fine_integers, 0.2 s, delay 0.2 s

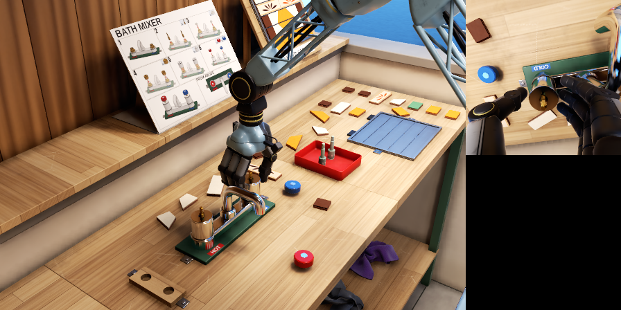R 756 -162 91, 0 0 -100, 25 97 0, 61, tips 0 -43 176, 30 40 178, 0 41 178, -30 40 178. Camera 111 793 820, 52 -70 -49, -81 -59 -2
75578,-16223,9095,3997,31124,-66,6099,0,-4341,17593,3034,4019,17796,0,4088,17812,-3034,4010,17802

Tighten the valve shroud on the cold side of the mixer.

75644,-16223,9174,-8652,30147,-73,6033,0,-4307,17610,3034,4008,17798,0,4123,17835,-3034,3947,17754
